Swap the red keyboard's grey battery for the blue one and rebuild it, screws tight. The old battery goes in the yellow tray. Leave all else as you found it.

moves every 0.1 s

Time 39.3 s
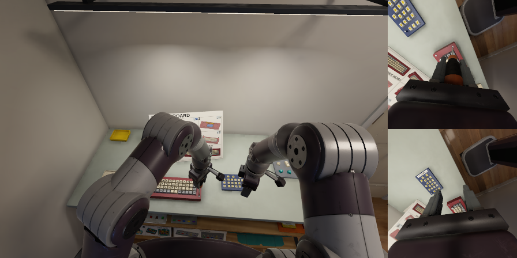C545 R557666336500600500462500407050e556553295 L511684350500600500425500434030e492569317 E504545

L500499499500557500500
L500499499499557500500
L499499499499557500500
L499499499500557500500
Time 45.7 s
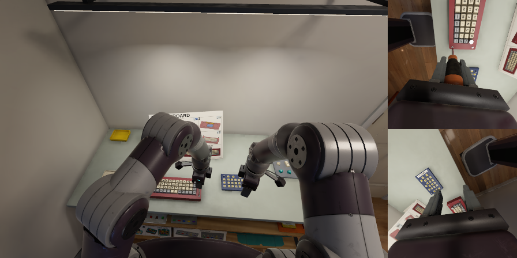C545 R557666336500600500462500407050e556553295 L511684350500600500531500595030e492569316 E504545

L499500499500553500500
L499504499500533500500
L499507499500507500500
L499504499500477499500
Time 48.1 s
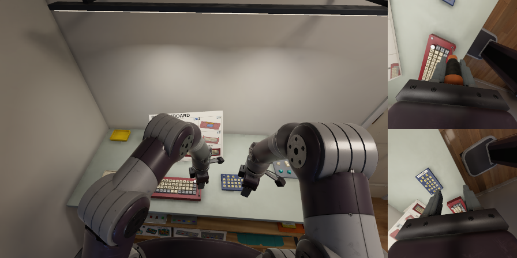C545 R557666337500600500462500407050e556553295 L511686350500600500530500405030e493570318 E504545

L498501499500445500500
L499501499500466500500
L499501499500488501500
hold
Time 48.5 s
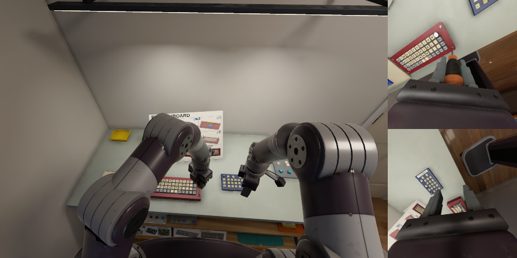C545 R557666337500600500462500407050e556553295 L511686350500600500573500432030e492570318 E504545

L499501499501499500500
hold
hold
hold
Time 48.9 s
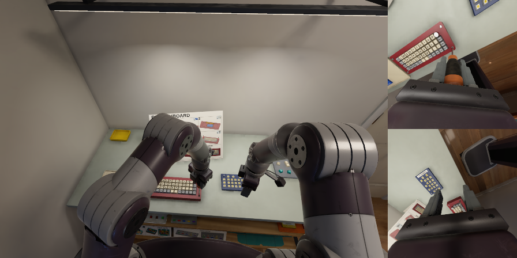C545 R557666337500600500462500407050e557553295 L511686350500600500573500432030e492570318 E504545

L499497499
L499493499500504500500
L500493499500524500500
R499499498 L500496499500545500500
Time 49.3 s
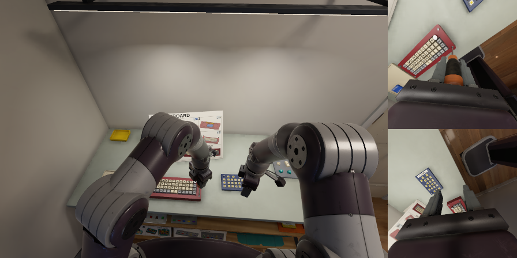C545 R557666336500600500462500407050e557553295 L511684350500600500554500416030e492569316 E504545

L500499499500555500500
L500499499500557500500
L500499499500557500500
L499499499500557500500
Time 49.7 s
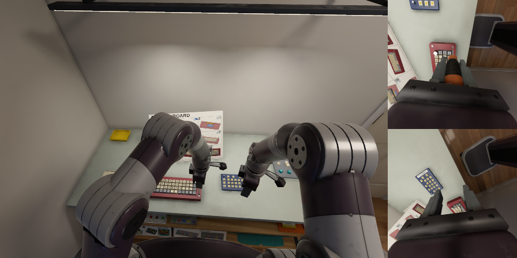C545 R557666336500600500462500407050e556553295 L511684350500600500470500405030e492569316 E504545

L499499498500556500500
L499499498500556500500
L500499498500557500500
L499499499500557500500
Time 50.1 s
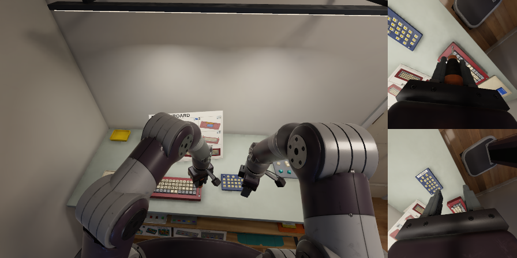C545 R557666336500600500462500407050e556553295 L512684350500600500408500461030e492569316 E504545

L499499499500557500500
L499499499500557500500
L499499498500557500500
L499499498500557500500
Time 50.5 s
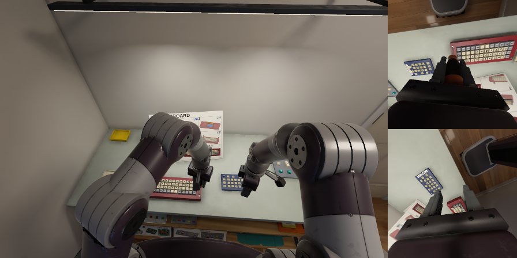C545 R557666336500600500462500407050e556553295 L511684350500600500411500545030e492569316 E504545

L499499499500557500500
L499499499500557500500
L499499499500557500500
L499499499500557500500
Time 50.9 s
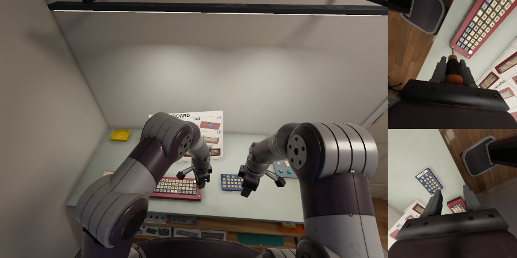C545 R557666336500600500462500407050e556553295 L511684350500600500478500597030e492569316 E504545

L499499500500557500500
L499499500501557500500
L499499499501557500500
L499500499500553500500
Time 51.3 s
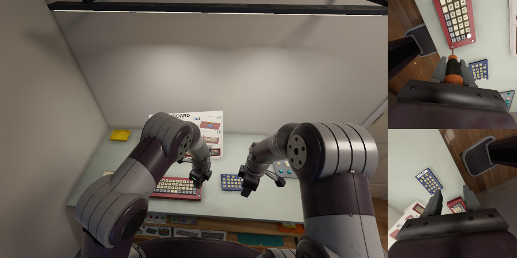C545 R557666336500600500462500407050e556553295 L511684350500600500560500580030e492569316 E504545

L499504499500533500500
L499507499500507500500
L500504499500478500500
L499501499500454500500
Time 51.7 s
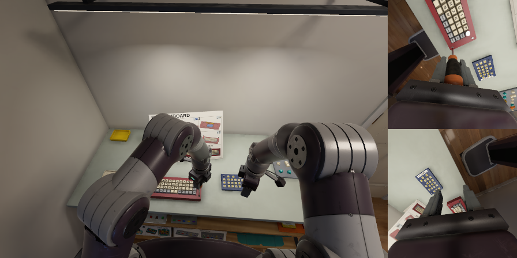C545 R557666336500600500462500407050e556553295 L511686350500600500555500583030e492570317 E504545

L499501499501444500500
L500501499501442500500
L500501499500442500500
L500501499500442500500
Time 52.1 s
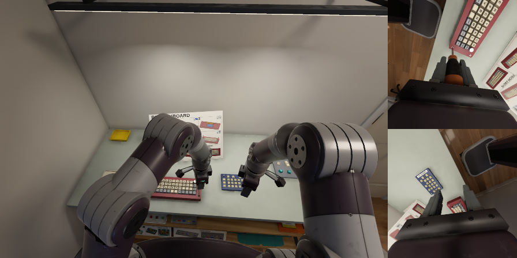C545 R557666336500600500462500407050e556553295 L511686350500600500472500596030e493570317 E504545

L500501499500442500500
L500501499501442499500
L499501499501442499500
L499501500500442499500
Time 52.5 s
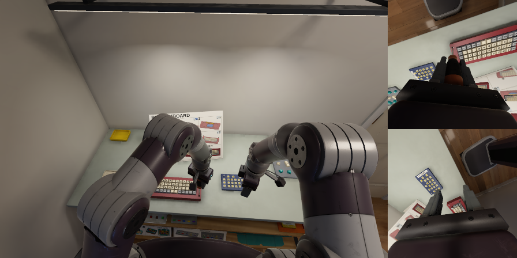C545 R557666337500600500462500407050e556553295 L511686350500600500408500540030e493570317 E504545

L500501500500442500500
L500501500501442500500
L500501500501442500500
L499501500501442500500
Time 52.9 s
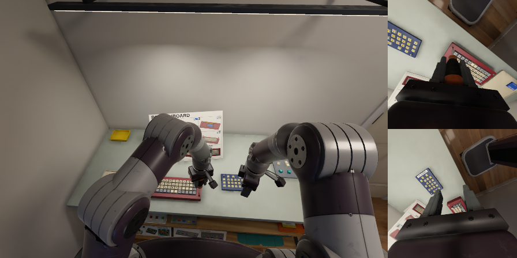C545 R557666336500600500462500407050e556553295 L512686350499600500410499456030e493570317 E504545

L499501500501442500500
L499501500501442500500
L499501500501442500500
L498501500501442500500
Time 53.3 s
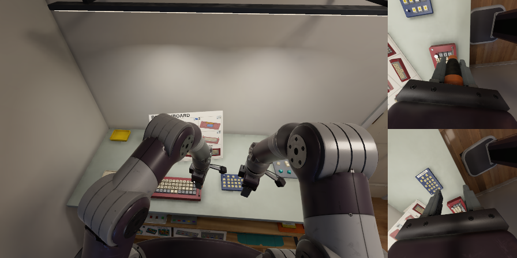C545 R557666336500600500462500407050e556553295 L512686350500600499476499403030e493570317 E504545

L498501500501442500500
L498501499501442500500
L499501499501442500500
L499501499501445500500
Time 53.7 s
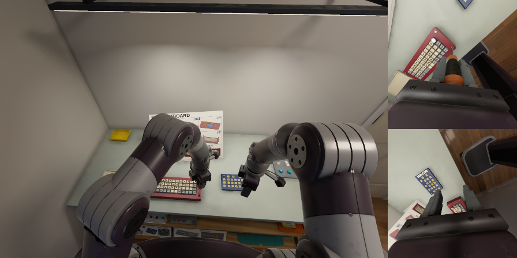C545 R557666336500600500462500407050e556553295 L511686350500600500558500419030e492570317 E504545

L499501499500466500500
L499501500500488500500
hold
L499501499
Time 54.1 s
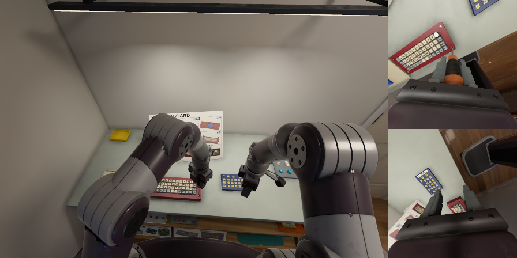C545 R557666336500600500462500407050e556553295 L511686350500600499573499432030e492570318 E504545

hold
L499497499
L499493499501503500500
L500493499500523500500
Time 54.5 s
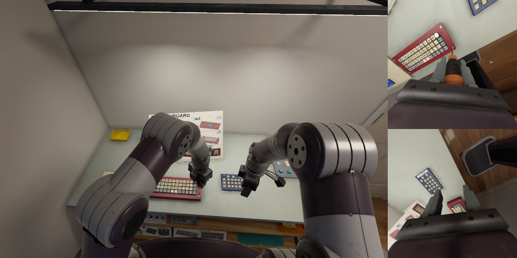C545 R557666336500600500462500407050e556553295 L511684350500600500568500427030e492569316 E504545

L500497498500545500500
L500499499500555500500
L500499499500557500500
L500499499500557500500
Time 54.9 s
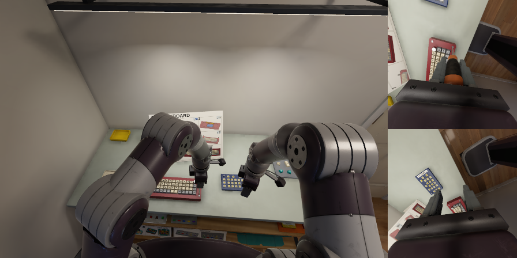C545 R557666336500600500462500407050e556553295 L511684350500600500492500400030e492569316 E504545

L500499499500557500500
L499499498500557500500
L499499498500557500500
L499499498500557500500
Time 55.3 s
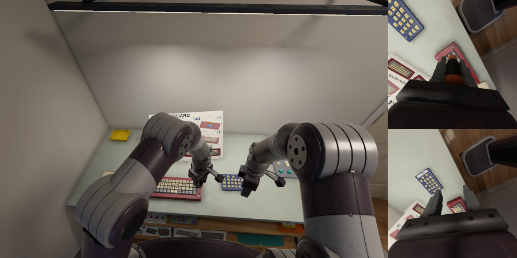C545 R557666336500600500462500407050e556553295 L512684350500600500418500442030e492569316 E504545

L499499499500557500500
L499499499500557500500
L499499499500557500500
L499499498500557500500
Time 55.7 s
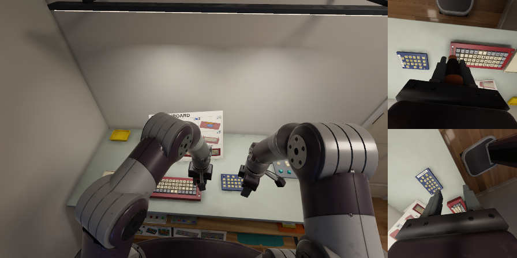C545 R557666336500600500462500407050e556553295 L511684350500600500403500525030e492569316 E504545

L499499498500557500500
L499499499500557500500
L499499499500557500500
L499499499500557500500
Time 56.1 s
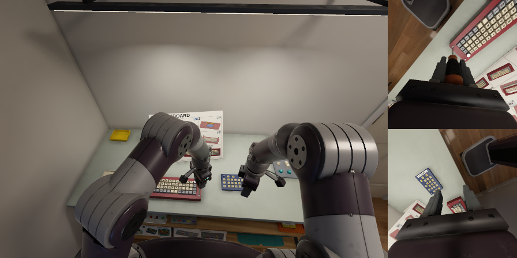C545 R557666336500600500462500407050e556553295 L511684350500600500457500590030e492569316 E504545

L499499499500557500500
L499499499500557500500
L499499500501557500500
L499499500501557500500
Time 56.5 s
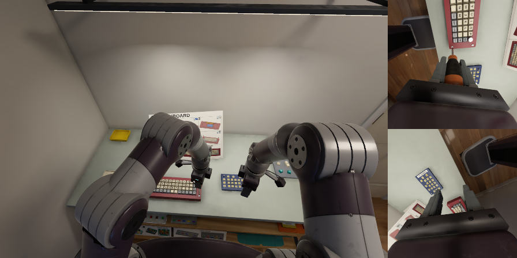C545 R557666336500600500462500407050e556553295 L511684350500600500542500591030e492569316 E504545

L499500499500553500500
L499503499500533500500
L499507499500507500500
L499505499500477500500
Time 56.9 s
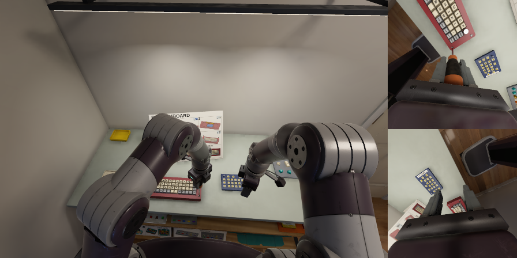C545 R557666336500600500462500407050e556553295 L511686350500600500569500573031e492570317 E504545

L500501499500454500500
L500501499501444500500
L500501499501443500500
L500501499500442500500
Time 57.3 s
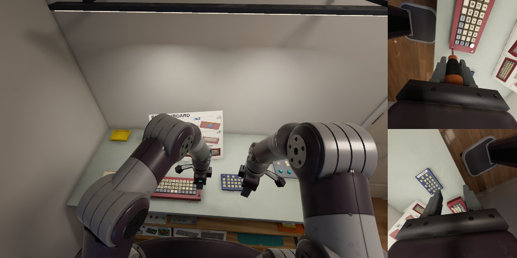C545 R557666337500600500462500407050e556553295 L511686350499600500494500600030e493570317 E504545

L500501499500442499500
L500501499501442499500
L500501499501442499500
L500501500500442500500
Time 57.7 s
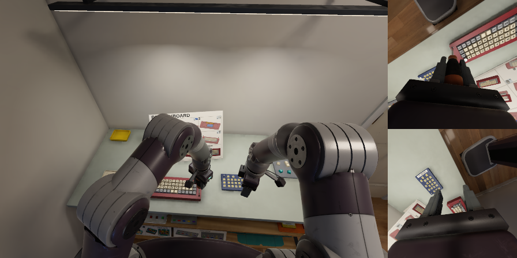C545 R557666337500600500462500407050e557553295 L511686350499600500419500559030e493570317 E504545

L500501500500442499500
L500501500501442499500
L500501500501442500500
L500501500501442500500
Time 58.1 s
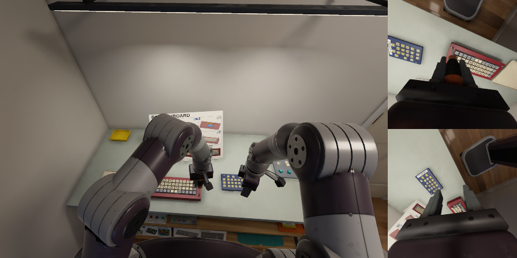C545 R557666336500600500462500407050e557553295 L512686350499600500403499476030e493570317 E504545

L499501500501442500500
L499501500501442499500
L499501500501442500500
L499501500501442500500
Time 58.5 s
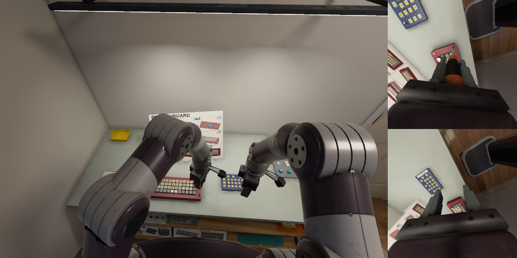C545 R557666336500600500462500407050e556553295 L512686350500600499456499410030e493570317 E504545

L499501500501442500500
L499501500501442500500
L499501499501442500500
L498501499501442500500
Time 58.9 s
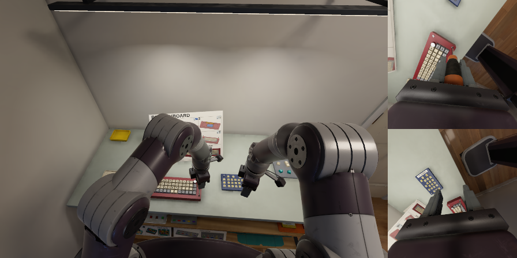C545 R557666336500600500462500407050e556553295 L511686350500600500540500408030e493570317 E504545

L498501499501446500500
L499501499500466500500
hold
hold
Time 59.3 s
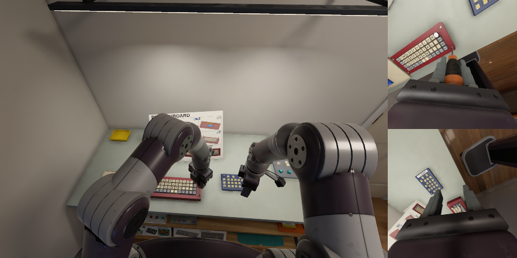C545 R557666336500600500462500407050e556553295 L511686350500600500573500432030e492570317 E504545

L499501499501499500500
hold
hold
L499497499
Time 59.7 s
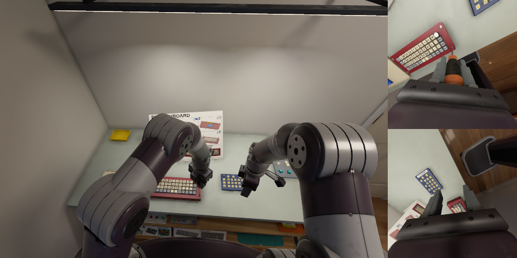C545 R557666336500600500462500407050e556553295 L511686350500600500573500432030e492570317 E504545

L499493499500504500500
L500493499500524500500
L500496499500545500500
L500498499500555500500
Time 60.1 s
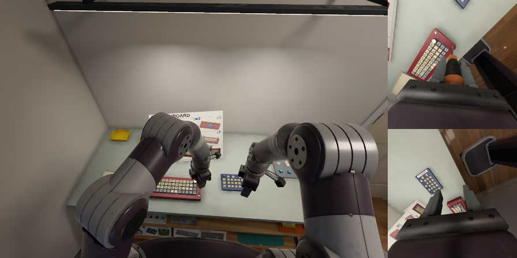C545 R557666336500600500462500407050e556553295 L511684350500600500535500406030e492569316 E504545

L500499499500557500500
L500500499500557500500
L500499499500556500500
L499499498500557500500
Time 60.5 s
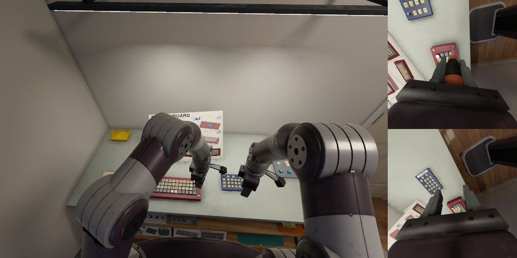C545 R557666336500600500462500407050e556553295 L512684350500600500451500413030e492569316 E504545

L499499498500557500500
L499499498500557500500
L499499498500557500500
L499499499499557500500
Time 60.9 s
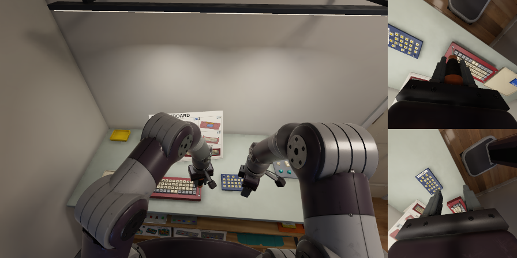C545 R557666336500600500462500407050e556553295 L512684350500600500402500482030e492569316 E504545

L499499499499557500500
L499499499500557500500
L499499499501557500500
L499499498500557500500
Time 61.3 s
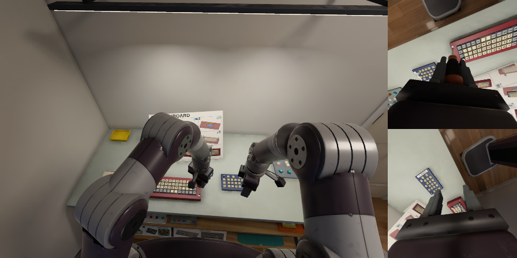C545 R557666336500600500462500407050e556553295 L511684350500600500423500564030e492569316 E504545

L498499498500557500500
L498499499500557500500
L499499500500557500500
L499499500500557500500
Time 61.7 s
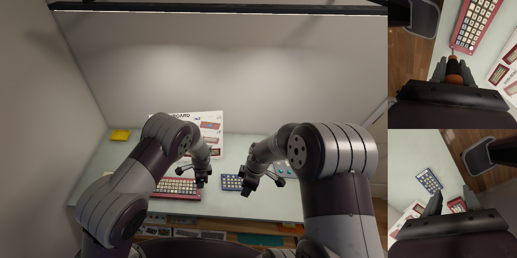C545 R557666336500600500462500407050e556553295 L511684350500600500499500600030e492569316 E504545

L499499500500557500500
L499499499501557500500
L500500499501553500500
L500504499500533500500
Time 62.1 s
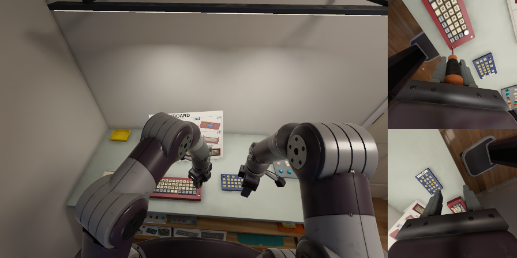C545 R557666336500600500462500407050e556553295 L511684350500600500571500570030e492569316 E504545

L499507499500507500500
L499504499500477500500
L499501499500455500500
L499501499500446500500
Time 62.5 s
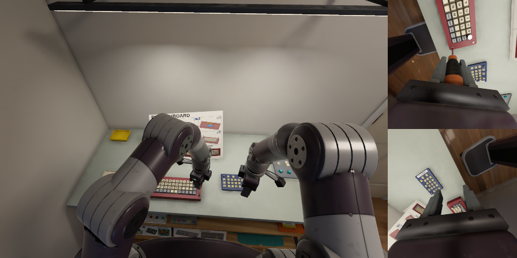C545 R557666336500600500462500407050e556553295 L511686350500600500537500593030e492570317 E504545

L500501499500443500500
L500501499500443500500
L500501499501443500500
L500501499501443500500
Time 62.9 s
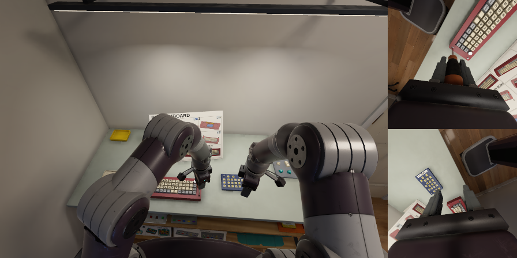C545 R557666336500600500462500407050e556553295 L511686350499600500454500589030e493570317 E504545

L500501499501443500500
L500501499501443499500
L500501500501443499500
L500501500500443499500
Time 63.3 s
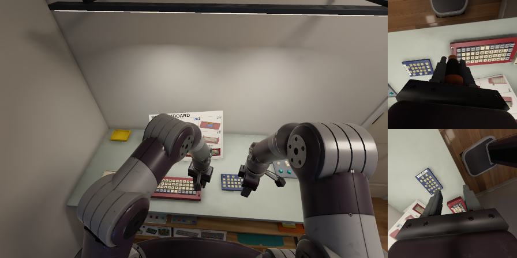C545 R557666336500600500462500407050e557553295 L511686350500600500403500523030e493570317 E504545

L500501500501443500500
L500501500501442500500
L500501500501442500500
L499501500501443500500
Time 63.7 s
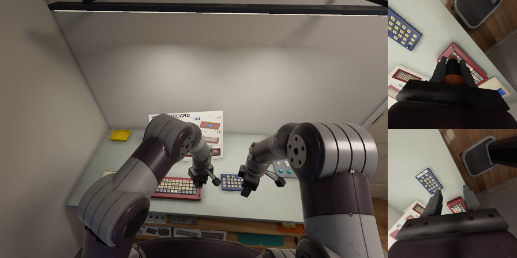C545 R557666336500600500462500407050e556553295 L512686350499600499420499441030e493570317 E504545

L499501500501443500500
L499501500501443500500
L499501500501443500500
L499501500501443500500
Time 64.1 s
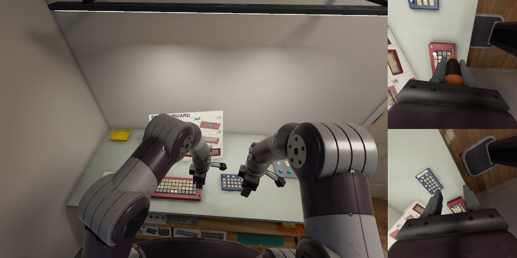C545 R557666336500600500462500407050e556553295 L512686350500600499492499400030e493571317 E504545

L498501499501443500500
L498501499501443500500
L499501499501447500500
L499501499501467500500
